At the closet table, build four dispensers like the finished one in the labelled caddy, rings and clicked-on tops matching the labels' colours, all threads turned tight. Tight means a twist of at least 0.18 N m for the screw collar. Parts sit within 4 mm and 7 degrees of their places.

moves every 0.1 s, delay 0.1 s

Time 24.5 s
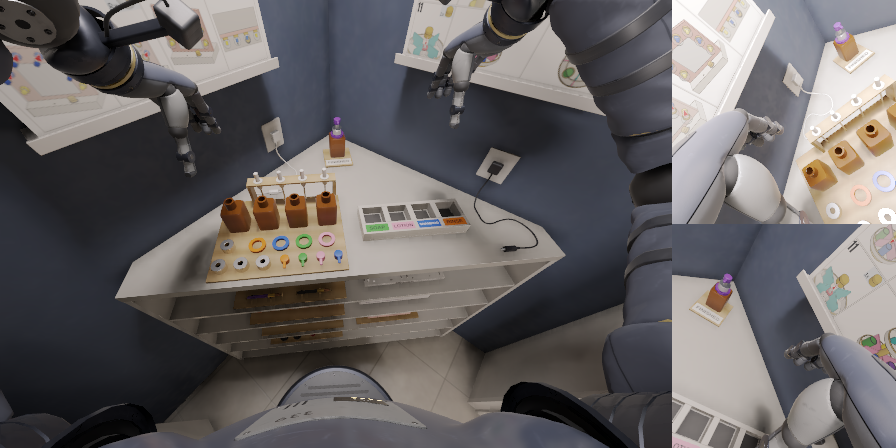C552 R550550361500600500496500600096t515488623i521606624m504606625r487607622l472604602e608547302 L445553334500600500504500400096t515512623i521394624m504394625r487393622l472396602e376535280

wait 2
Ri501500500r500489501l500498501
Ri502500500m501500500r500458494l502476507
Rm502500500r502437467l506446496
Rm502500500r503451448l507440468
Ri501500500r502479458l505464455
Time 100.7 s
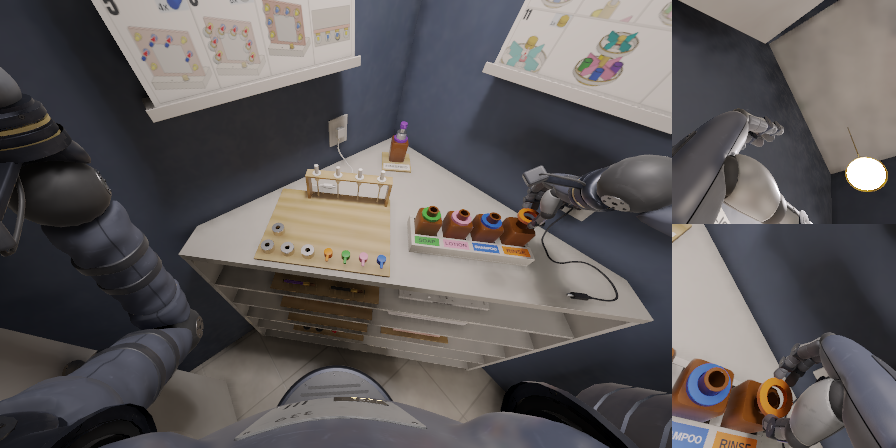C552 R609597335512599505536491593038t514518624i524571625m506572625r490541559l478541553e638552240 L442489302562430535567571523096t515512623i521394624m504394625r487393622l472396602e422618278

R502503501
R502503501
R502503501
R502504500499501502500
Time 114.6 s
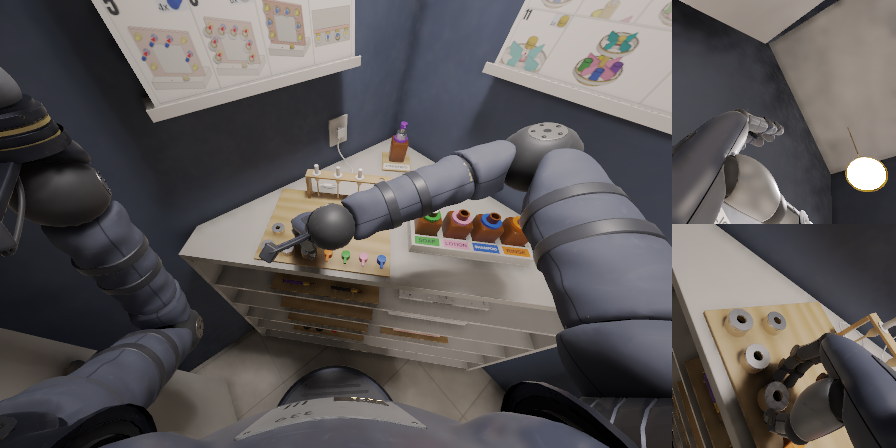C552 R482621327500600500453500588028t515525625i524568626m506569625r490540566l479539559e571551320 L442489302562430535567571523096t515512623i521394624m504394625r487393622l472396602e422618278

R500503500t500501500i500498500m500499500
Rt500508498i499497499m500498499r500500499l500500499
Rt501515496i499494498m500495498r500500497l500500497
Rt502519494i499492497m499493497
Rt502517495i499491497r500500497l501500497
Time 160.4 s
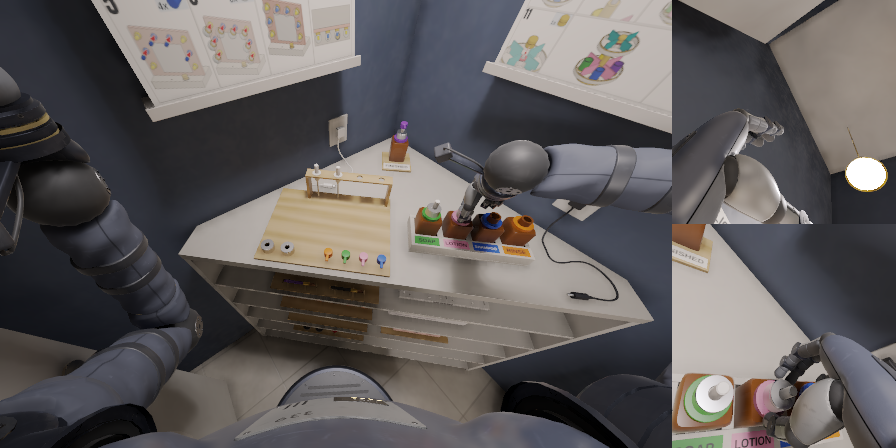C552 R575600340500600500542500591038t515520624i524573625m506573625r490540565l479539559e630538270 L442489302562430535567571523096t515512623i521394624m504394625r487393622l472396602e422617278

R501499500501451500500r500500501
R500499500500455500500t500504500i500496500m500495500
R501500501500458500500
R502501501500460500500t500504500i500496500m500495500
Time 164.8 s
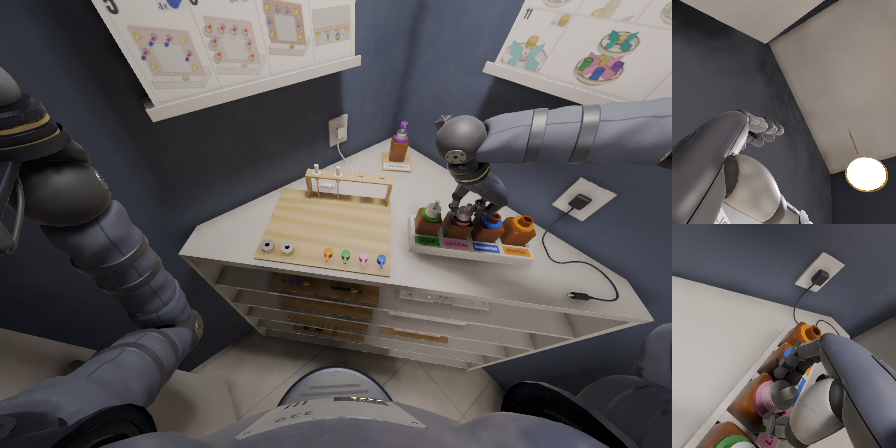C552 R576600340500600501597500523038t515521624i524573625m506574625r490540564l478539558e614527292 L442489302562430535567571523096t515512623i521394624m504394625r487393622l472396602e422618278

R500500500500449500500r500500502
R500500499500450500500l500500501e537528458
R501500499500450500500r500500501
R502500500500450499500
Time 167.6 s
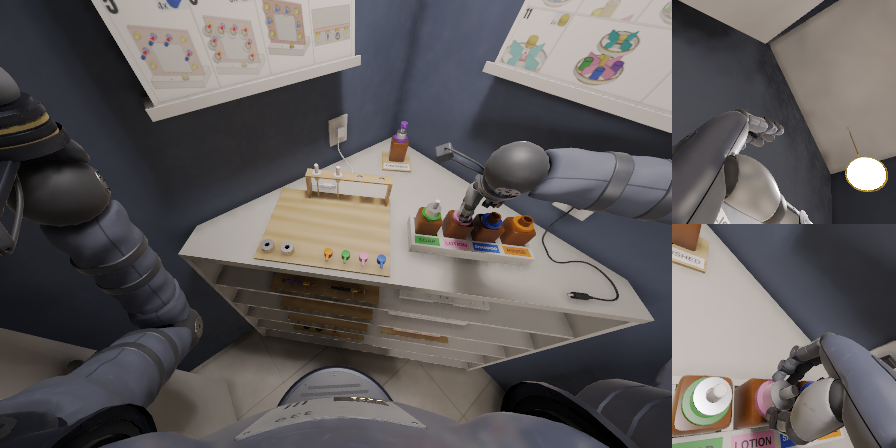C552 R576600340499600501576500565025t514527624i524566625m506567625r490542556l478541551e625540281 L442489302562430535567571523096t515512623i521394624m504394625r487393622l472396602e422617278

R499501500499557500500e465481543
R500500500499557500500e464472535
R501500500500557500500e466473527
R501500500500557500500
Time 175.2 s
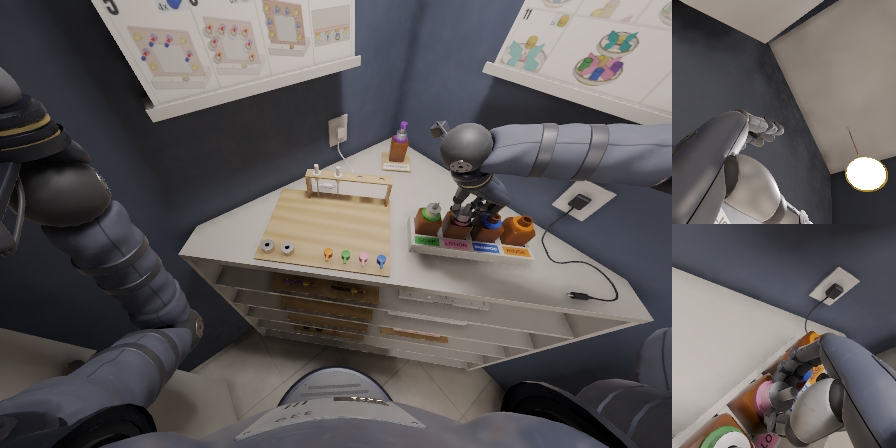C552 R575601340500600501598500521026t515525624i524566626m506567625r490541566l479539559e616535292 L442489302562430535567571523096t515512623i521394624m504394625r487393622l472396602e422618278

R500500500t504534487i497482494m499485494r500500497
Ri497481493r500500497l501501497
Rm500485494r500500497
Rr500500497l500500498
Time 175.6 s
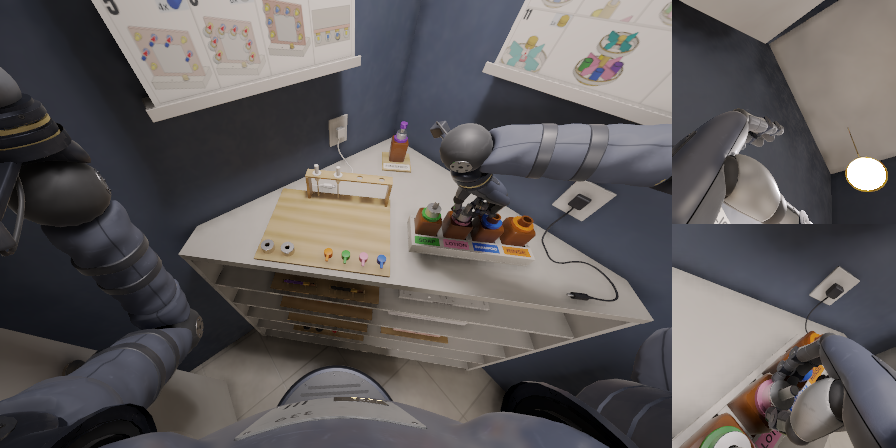C552 R575601340500600501598500521024t515527624i524565626m505566625r490541562l479540555e616535292 L442489302562430535567571523096t515512623i521394624m504394625r487393622l472396602e422618278

R500500500500502500500t504533487r500500497l500500498
R499500500500511500500e493494506
R499500501500520500500i497482494r500501497l500501498e486488511
R499500501500525500500e485489512
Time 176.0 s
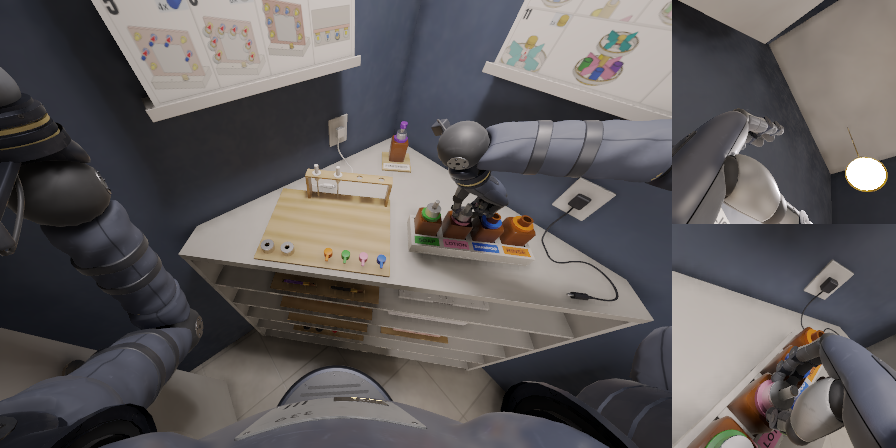C552 R575601340500600502600500506024t512527624i525565625m506567625r490541558l479540553e613533295 L442489302562430535567571523096t515512623i521394624m504394625r487393622l472396602e422617278

R499500500500526501500e486493511
R500500499500526501500t510533487m499483493r499501499l500501499e487491509
R500500499500524501500
R499500499500516500500t514532487r500501499
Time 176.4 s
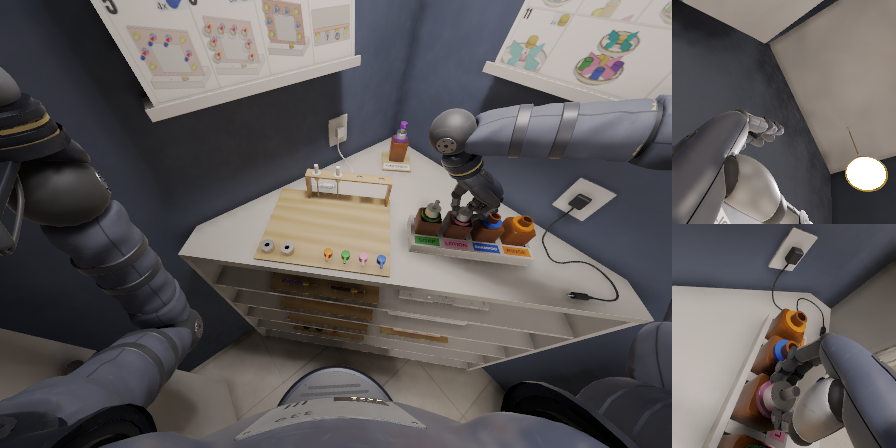C552 R575601340500600502595500469023t507528623i526563625m506568625r490542557l478541551e608530298 L442489302562430535567571523096t515512623i521394624m504394625r487393622l472396602e422618278

Re497499502
R500500499500500500500t517532488i495483494m500482492r500501499
hold
hold
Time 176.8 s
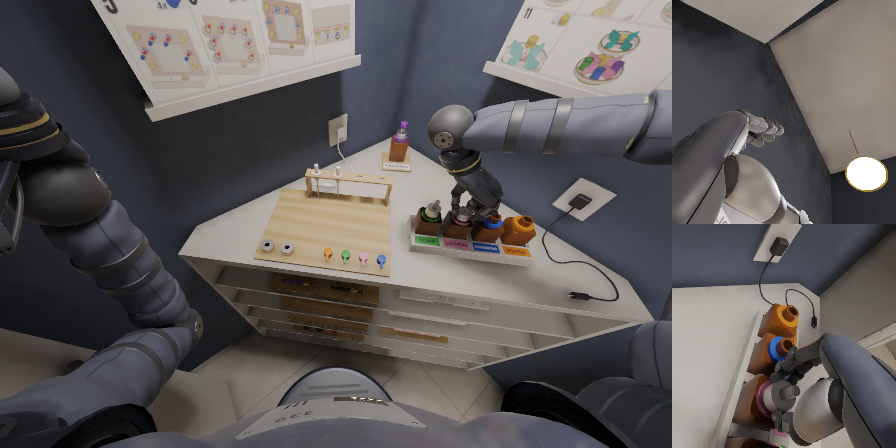C552 R575601340501600502594500465023t508528623i526564625m506567625r490543556l478542551e607529299 L442489302562430535567571523096t515512623i521394624m504394625r487393622l472396602e422617278

R500500500t518533487
hold
Rt517530489i496483494m499484493
R500499500t506514497i498492498m499492498
Rt493500499i500501500m501500500
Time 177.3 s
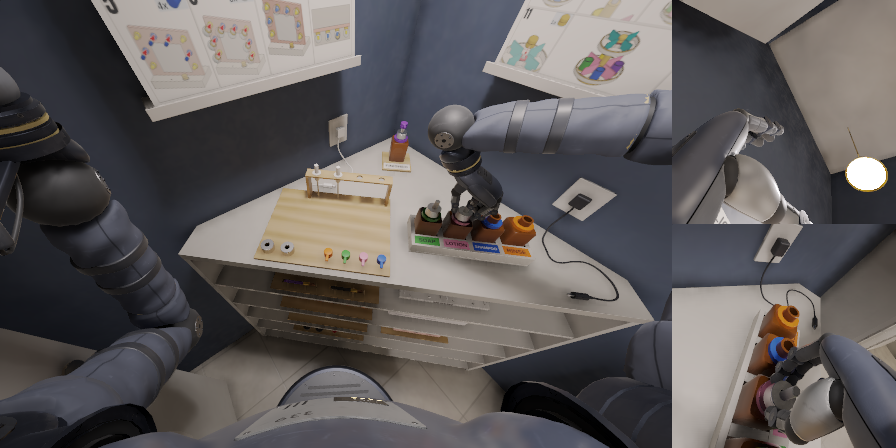C552 R575601340501600502594500466024t515527624i526564625m506568625r490543556l478542551e608529299 L442489302562430535567571523096t515512623i521394624m504394625r487393622l472396602e422617278

Rt493499499i500502500m501502500
Rt495498499i500504500m501502499
Rt498497500i500504500m500503500
Rt502494500i499508500m500506500r500499502l500499502
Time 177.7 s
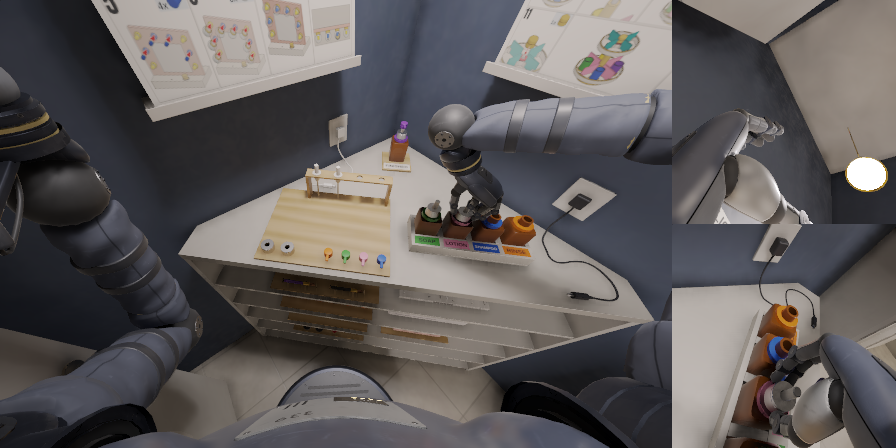C552 R575601340500600502594500465030t508524623i526568626m507571625r490543556l478542551e608529299 L442489302562430535567571523096t515512623i521394624m504394625r487393622l472396602e422617278

Rt504496501i499506500m499504500r500498506l501497503
Rt505498501i499504500m500501500r500499505l501498505
R500499500500499500500i499501500l500499503
R500499499500483500500t502500500m500499500r500500502l500500502
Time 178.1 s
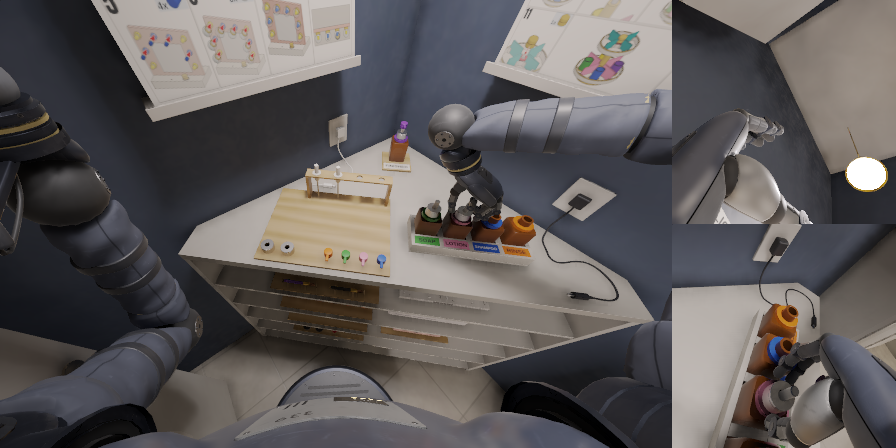C552 R575600340500600502594500465039t513520625i524574626m507574625r490541561l479539556e608529299 L442489302562430535567571523096t515512623i521394624m504394625r487393622l472396602e422617278

R500499499500461499500r500500502l500500502
R500499498500448499500t501500500r500500502
R500498498500445499500r500500502l501500502
R499499498500460499500r500500502
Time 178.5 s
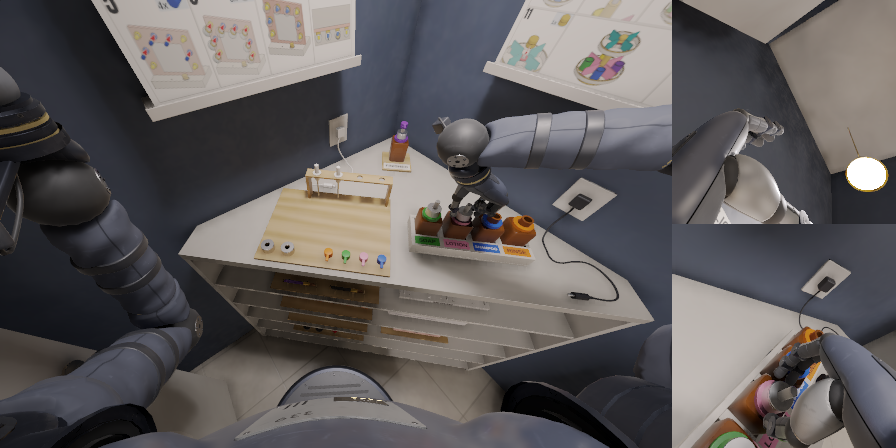C552 R575600340500600502595499532039t514520624i524574626m506574625r490541564l478539558e616529290 L442489302562430535567571523096t515512623i521394624m504394625r487393622l472396602e422617278

R499500499500482499500l500500502
R499500501500496500500r500499501
Rr500499501l500500501
hold
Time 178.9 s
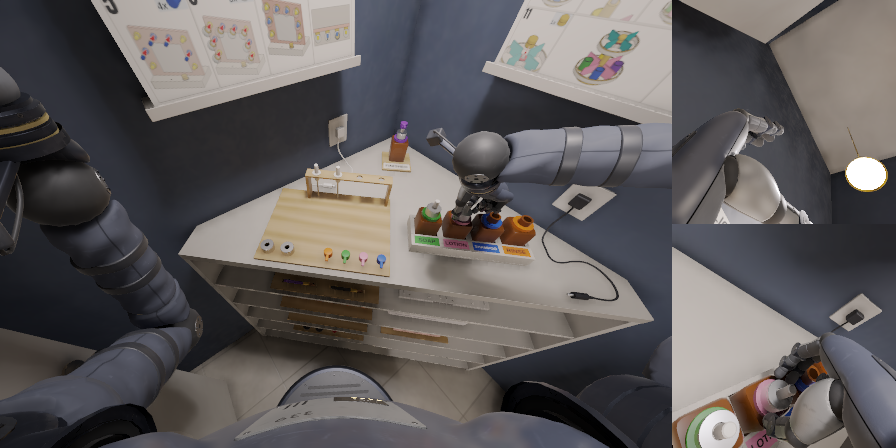C552 R575600340501600502588499547039t515520624i524574626m506574625r490541566l478539560e619529287 L442489302562430535567571523096t515512623i521394624m504394625r487393622l472396602e422617278

R501495499
R501487499
R500476500e501489494
R499466500500499500500e500485492
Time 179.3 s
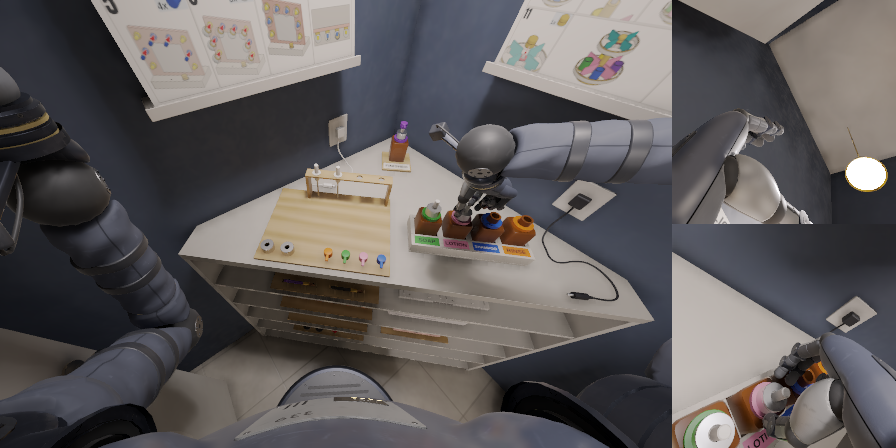C552 R575595340500600502589499546039t515520624i524574626m506574625r490540566l479539560e619527286 L442489302562430535567571523096t515512623i521394624m504394625r487393622l472396602e422617278

R497466500500495500500
R496475500500490500500t500499500i500501500m500501500
R494485501500485500500t500496500i500504500m500503500
R493492502500483500500
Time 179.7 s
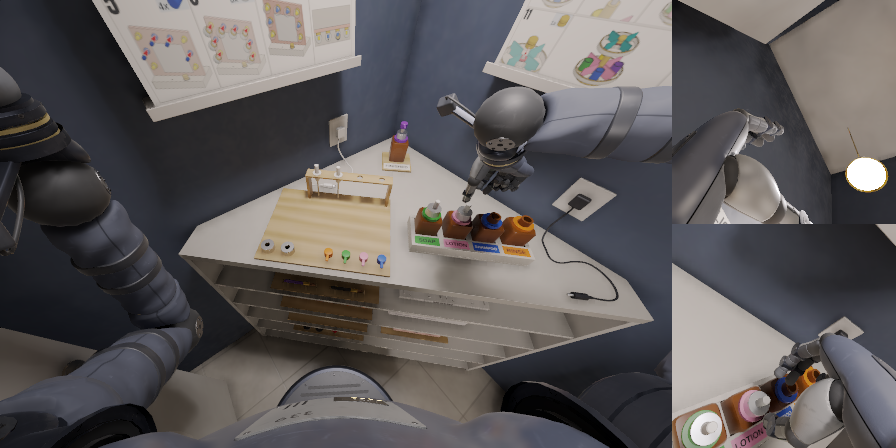C552 R574583340500600502582499558041t514519624i524575626m506575625r490540566l479539560e621524282 L442489302562430535567571523096t515512623i521394624m504394625r487393622l472396602e422618278

R492497501499482500500m500502500
R491499501500481500500
R492501501500481500500
R492503501500482500500
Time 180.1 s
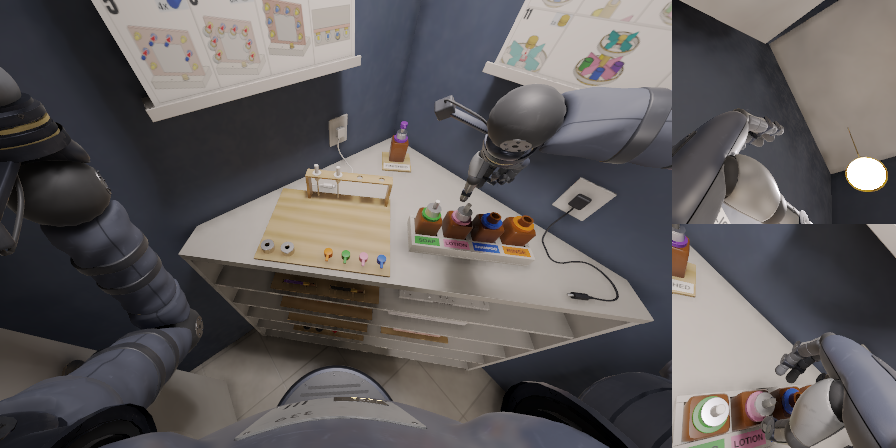C552 R570583341500600502562499578046t514516624i524577626m506577625r490540566l479539560e623526278 L442489302562430535567571523096t515512623i521394624m504394625r487393622l472396602e422618278

R492504501500482500500
R492504501500482500500
R492505501500482500500e505503492
R492505501500482500500e506505492
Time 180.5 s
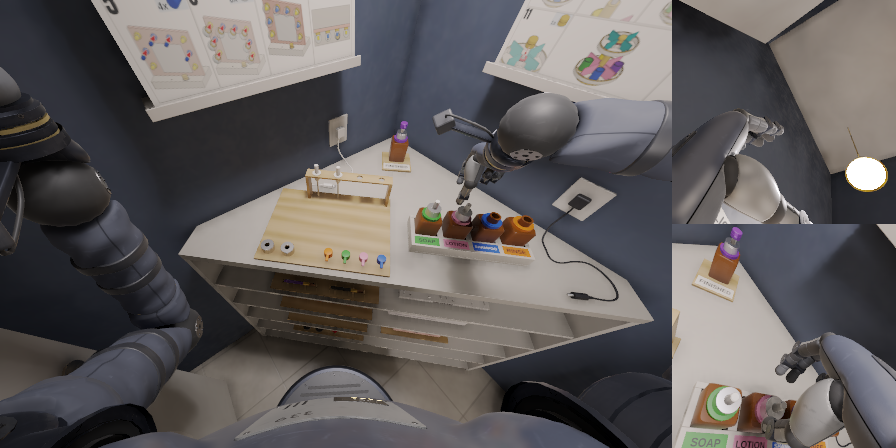C552 R566585341500600501539499592046t514516624i524577626m506577625r490540566l479539560e626528275 L442489302562430535567571523096t515512623i521394624m504394625r487393622l472396602e422617278

R492505501500482500500e507507492
R492506501500482500500
R492505501500482500500
R492505501500482500500
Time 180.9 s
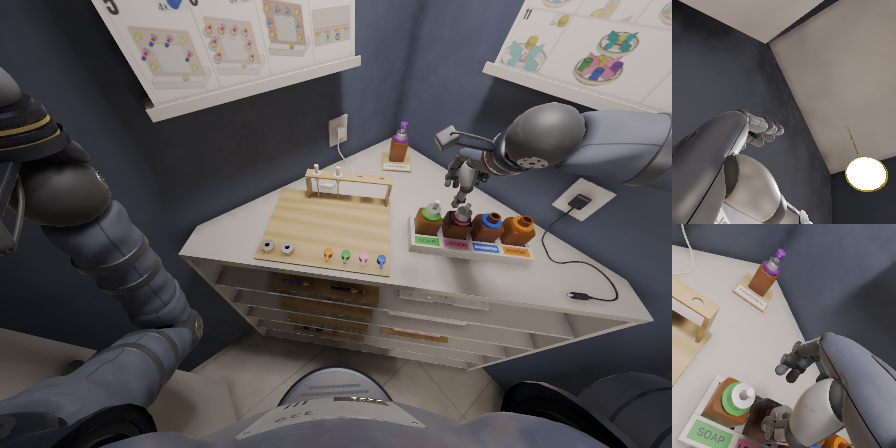C552 R563587342500600501513499599046t514516624i524577626m506577625r490540566l479539560e628532273 L442489302562430535567571523096t515512623i521394624m504394625r487393622l472396602e422618278

R492506501500482500500
R492506501500482501500
R493507501500482501500
R493508501500483500500
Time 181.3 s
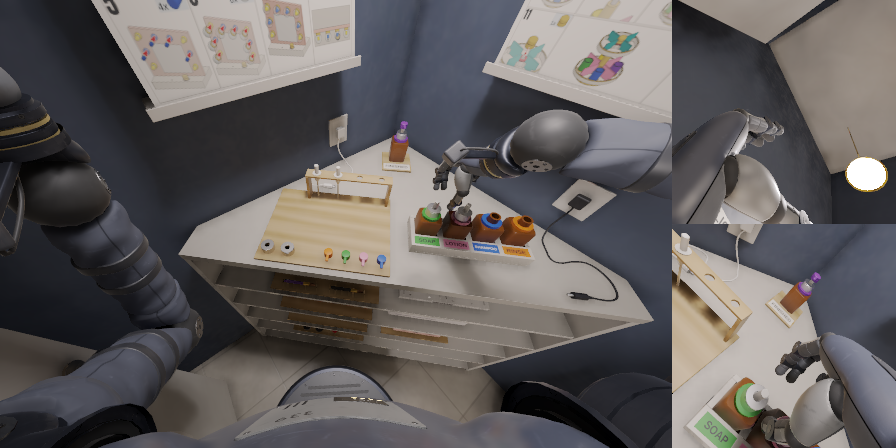C552 R560590342500600501486499599046t514516624i524577626m506577625r490540566l479539560e630535271 L442489302562430535567571523096t515512623i521394624m504394625r487393622l472396602e422618278

R494508501500486500500
R495507501500491500500
R498505500500495500500
hold
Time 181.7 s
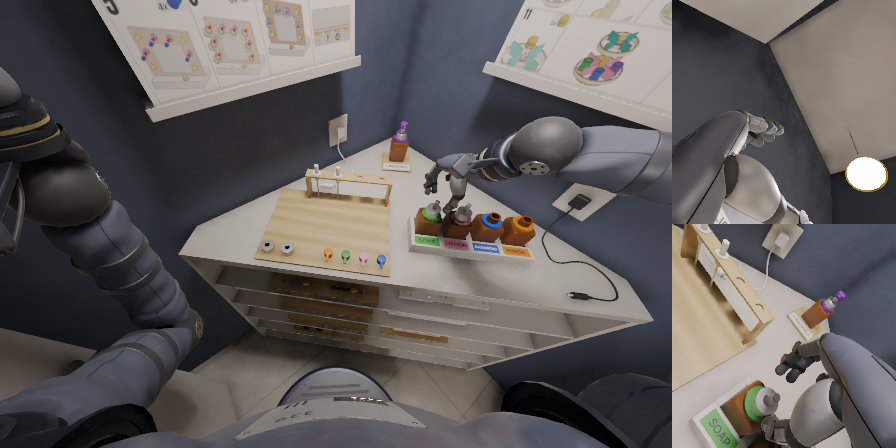C552 R558593342500600501471499596046t514516624i524577626m506577625r490540566l479539560e630536271 L442489302562430535567571523096t515512623i521394624m504394625r487393622l472396602e422618278

hold
R500504500
R500509500
R501513500e498499502
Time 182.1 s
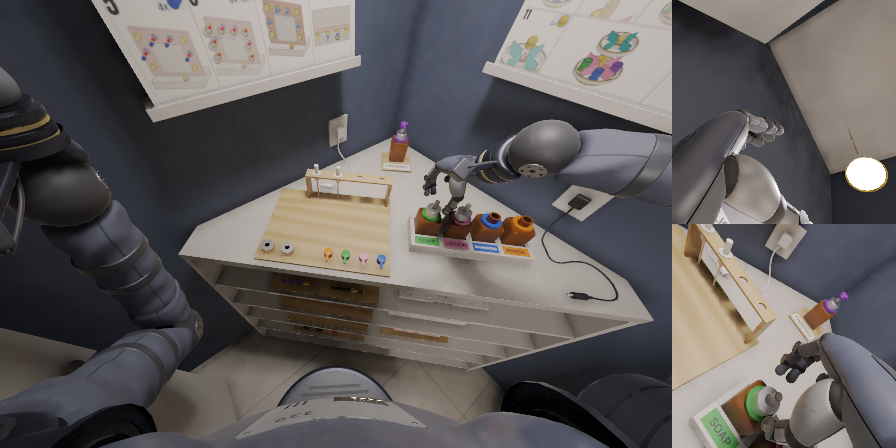C552 R558595342500600501471499596046t514516624i524577626m506577625r490540566l479539560e630537271 L442489302562430535567571523096t515512623i521394624m504394625r487393622l472396602e422618278

R501515500t501505500i500495500m500495500e500501501
R501513500t501506500
R501511499t500506500i500494500m500495500
R500506500t500505500i500494500m500495500
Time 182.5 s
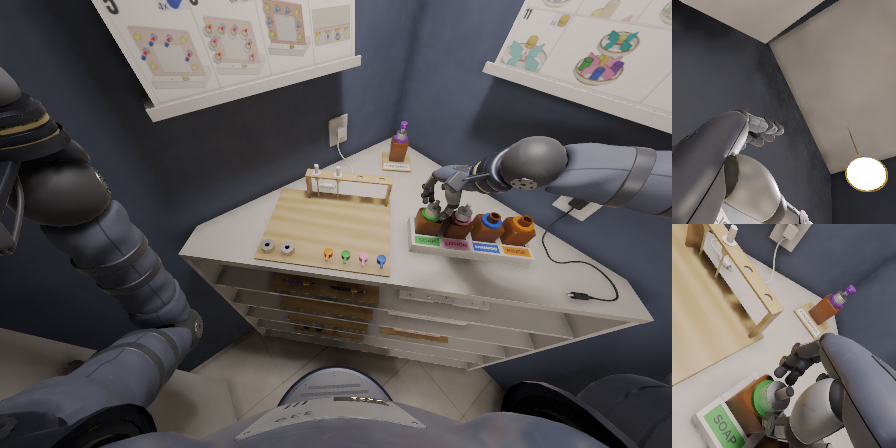C552 R558600342500600501471499596036t515521624i524572626m506572625r490540566l479539560e630537271 L442489302562430535567571523096t515512623i521394624m504394625r487393622l472396602e422618278

R500502500t500504500i500494500m500495500
Rt500504500i500494500m500495500
Rt500505500i500497500m500495500
Rt500501500m500499500
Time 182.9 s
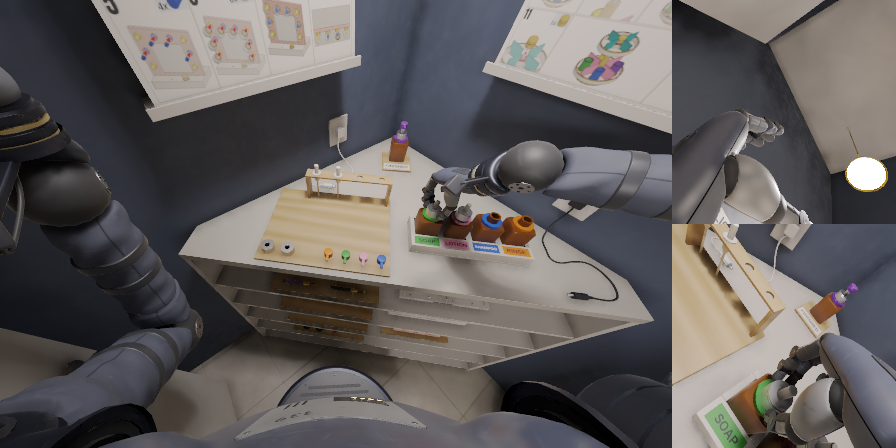C552 R558601342500600501471499596028t515524625i524567626m506567626r490540566l479539560e630538272 L442489302562430535567571523096t515512623i521394624m504394625r487393622l472396602e422618278

Rt501508498i499495498m500497498r500500499l500500499
Rt501514496i499492498m500494497r500500497l501500497
Rt502519495i498491498m499492497
Rr500500497l501501497
Ri498490497m500492497r500500497l501501497
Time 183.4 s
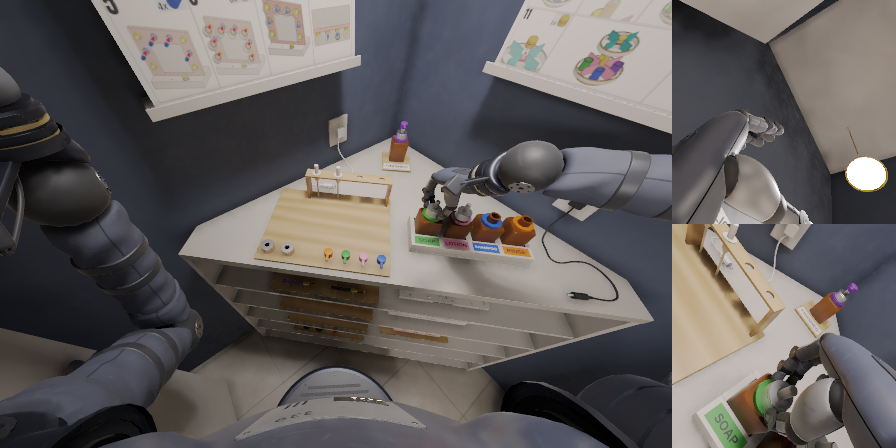C552 R558601342500600501471499596026t515526624i524566626m506566625r490540563l479539557e630538272 L442489302562430535567571523096t515512623i521394624m504394625r487393622l472396602e422618278

Rr500500497
R500500500499501500500t502521494i499488497m500490497r500500497l500500498
R500500500499508500500t503532488i498483494m499485494r500501497l500500498
R500500500500515500500t503533487i498482494m499484494l500500498
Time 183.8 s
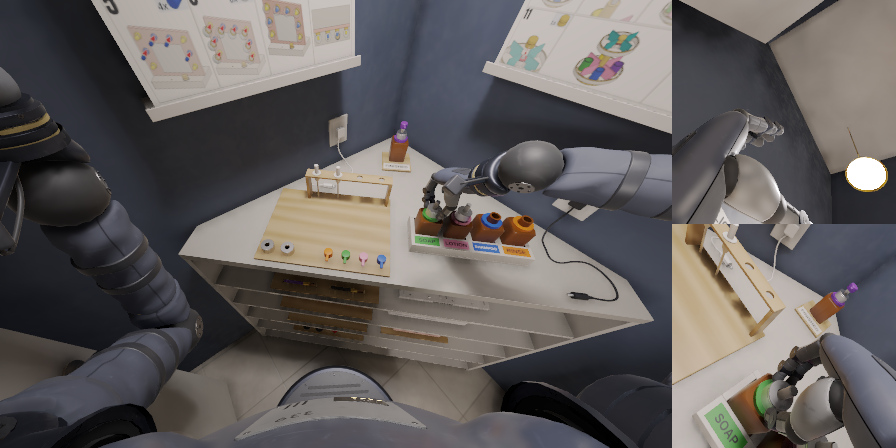C552 R558601342500600500473500596025t515526624i524566626m506566625r490540559l479540554e629537272 L442489302562430535567571523096t515512623i521394624m504394625r487393622l472396602e422618278

R499500500501518500500t504534487i497482494r500501498l500501498
R500500499500519500500m499483493
R500500499500519500500
R501500500500518500500t510534486r499501499l500501499
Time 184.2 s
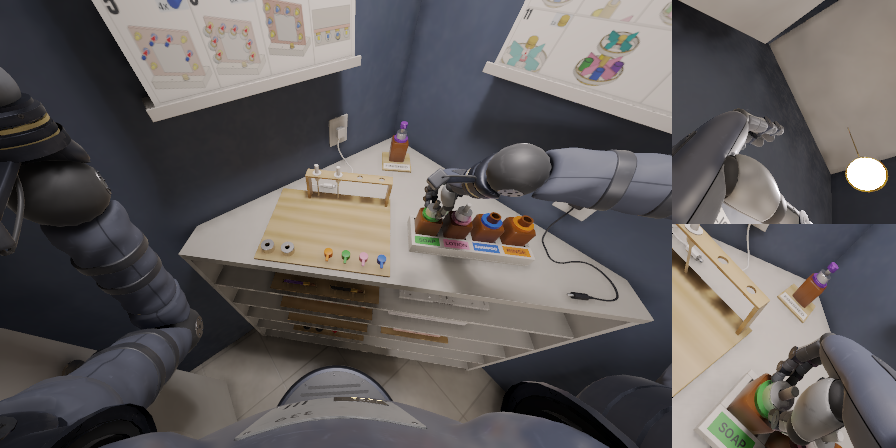C552 R558601342499600500499500600024t509527624i524564625m506566626r490541557l479541552e627536277 L442489302562430535567571523096t515512623i521394624m504394625r487393622l472396602e422618278

R501500500500511500500e493493509
Rt514533487r499501499
hold
hold
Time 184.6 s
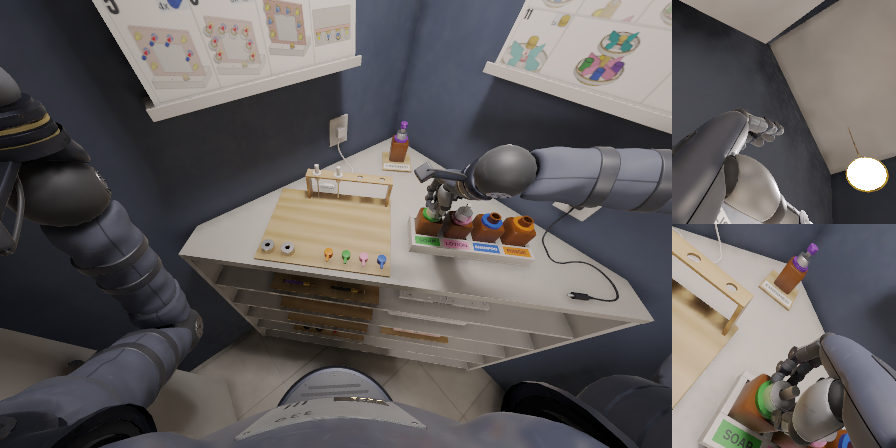C552 R558601342499600501512499599023t508528624i525564625m505566625r490542556l478542551e626534279 L442489302562430535567571523096t515512623i521394624m504394625r487393622l472396602e423618278

R501499500499501500500t508517496i498491498m501491497
Rt499500500i500499500m500499500
Rt500499500i500501500m500501500
Rt500498500i499503500m499503500
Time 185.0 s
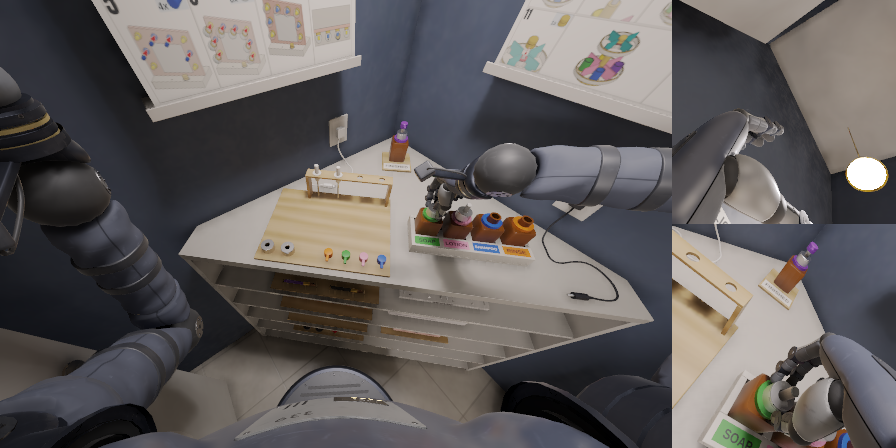C552 R558601342499600500512500599026t507525624i526565626m505567626r490542556l478542551e625534279 L442489302562430535567571523096t515512623i521394624m504394625r487393622l472396602e422618278

Rt501497500i499504500m499504500
Rt503494500i499508500m500507500r500499502l500499501
Rt505495500m501504499r501497503l501497503
Rt505498500i499504499r500499506l501498505
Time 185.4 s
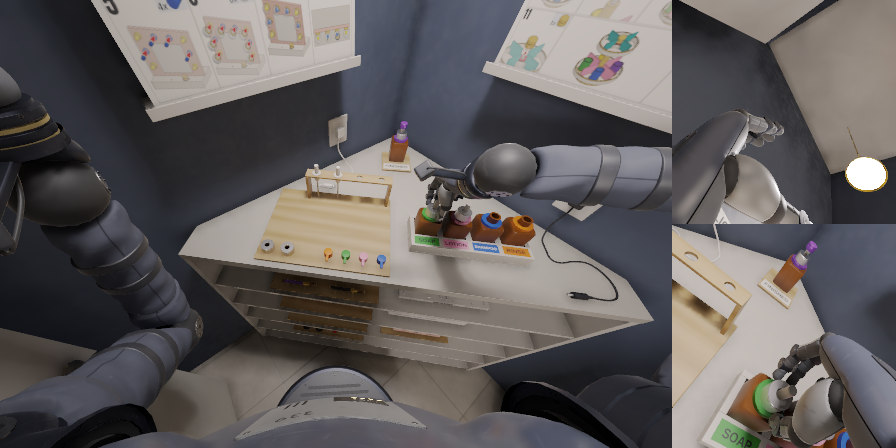C552 R558601342499600500513500599038t510520624i525573626m505574626r490541558l478540552e625534279 L442489302562430535567571523096t515512623i521394624m504394625r487393622l472396602e422618278

R500498499t504500501i499500500m501500500r500499504
R500491499r500500503l500500502
R499482501t502500500r500500502l500500503
R492469504r500500502
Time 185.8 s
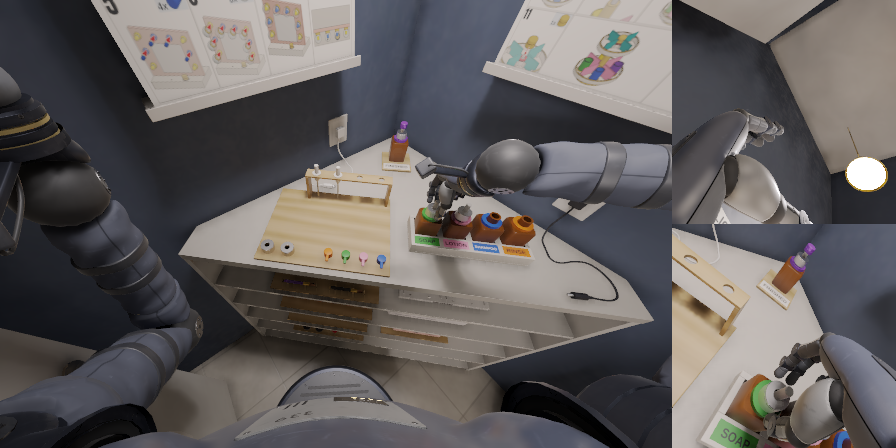C552 R558597342499600500513500599039t514520625i524573626m506574626r490540563l478539557e625533279 L442489302562430535567571523096t515512623i521394624m504394625r487393622l472396602e422618278

R484461509t501505500i500495500m500495500r500500503l501500503
R471466517i500494500r500500503
R459478524500499499500t500505500i500494500m500494500e465474534
R452490528t500505500i500496500m500495500e458478539
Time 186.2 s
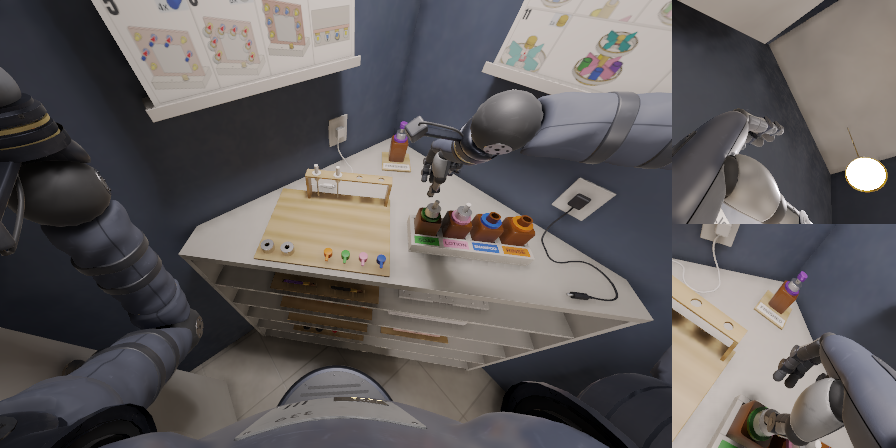C552 R547583349500600500512500599028t515525625i524567626m506569626r490540566l479539560e616524288 L442489302562430535567571523096t515512623i521394624m504394625r487393622l472396602e422618279

R451498529500499500500t500504499i500497499m500498499r500500499e455486538
R452504528t500502500i500499500m500498500r500501500
R452506528r500500501
R452507528500499500500r500500501
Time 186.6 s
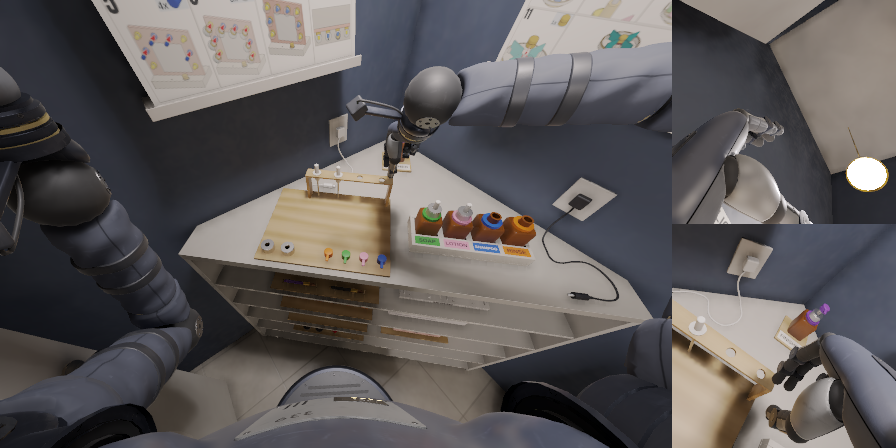C552 R526584361500600499511501599022t515528624i524565626m506565626r490540566l479539560e596520304 L442489302562430535567571523096t515512623i521394624m504394625r487393622l472396602e422617278

R452508528
R453509527501499501500
R458510525
R470510518501499500500
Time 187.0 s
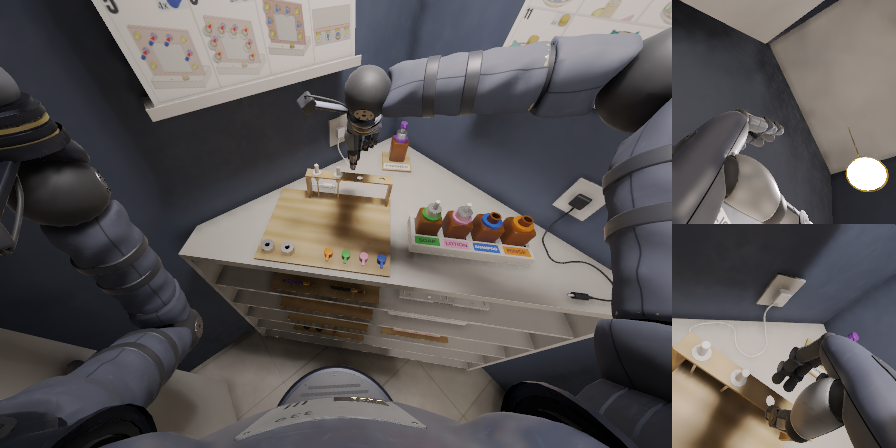C552 R506588373500600499510501600022t515528624i524565626m506565626r490540567l479539560e576523314 L442489302562430535567571523096t515512623i521394624m504394625r487393622l472396602e422617278

R482509511
R493506505
R499502502
hold
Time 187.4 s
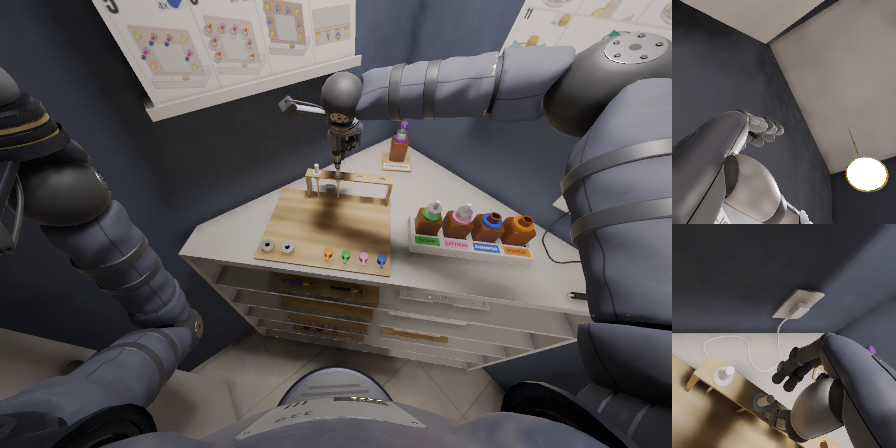C552 R501591376500600500509500600022t515528624i524565626m506565626r490540567l479539560e570526316 L442489302562430535567571523096t515512623i521394624m504394625r487393622l472396602e422617278

hold
R500503499t500505500i500494500m500495500
R500507499
R501512499t500505500i500493500m500494500
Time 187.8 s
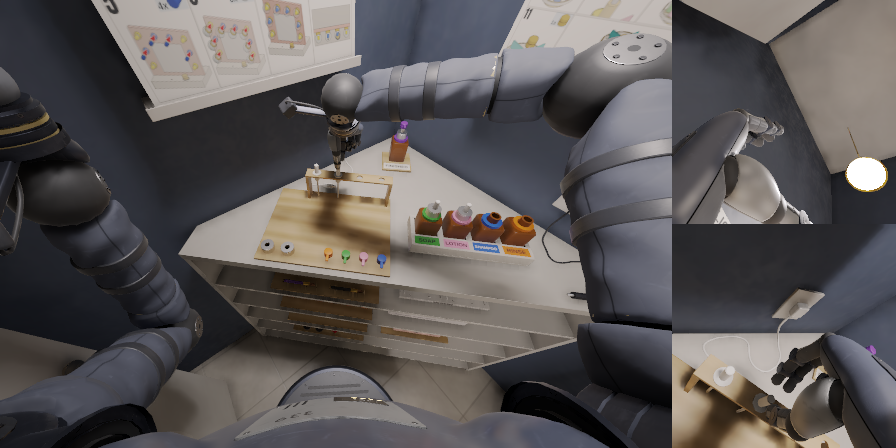C552 R501592376500600500509500600015t515531625i524561626m506561626r490540567l479539560e571526316 L442489302562430535567571523096t515512623i521394624m504394625r487393622l472396602e422617278

R501513500t500505500i500493500m500494500
R501512500t500505500i500493500m500494500
R500509500t500505500i500493499m500494499
R500505500t500501499i500497499m500499499
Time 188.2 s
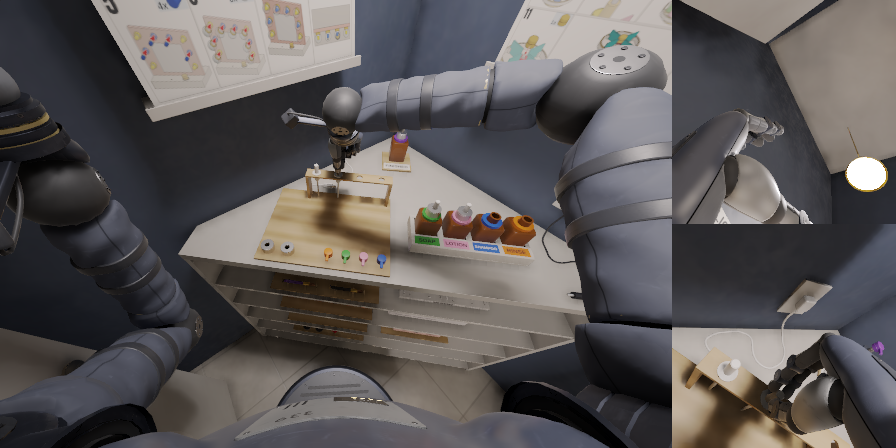C552 R501597376500600500509500600003t515536625i524554626m506554626r490540567l479539560e570528317 L442489302562430535567571523096t515512623i521394624m504394625r487393622l472396602e422617278

R500502500t500505498i499496498m500499499r500500499l500500499
Rt501510496i498495498m500497498r500500497l500500498
Rt501509498i498496499m500497499l501500497
Rt501508498r500500497
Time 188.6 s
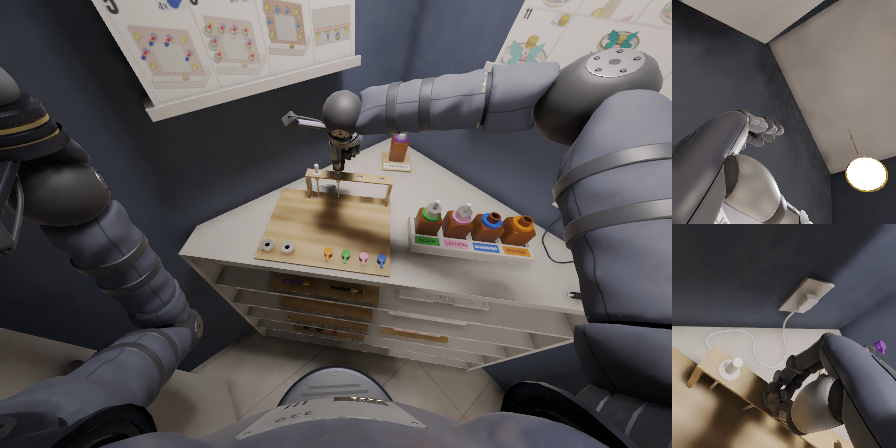C552 R501597376500600500509500600002t515537624i524553626m506554625r490540564l479539558e570529317 L442489302562430535567571523096t515512623i521394624m504394625r487393622l472396602e422617278

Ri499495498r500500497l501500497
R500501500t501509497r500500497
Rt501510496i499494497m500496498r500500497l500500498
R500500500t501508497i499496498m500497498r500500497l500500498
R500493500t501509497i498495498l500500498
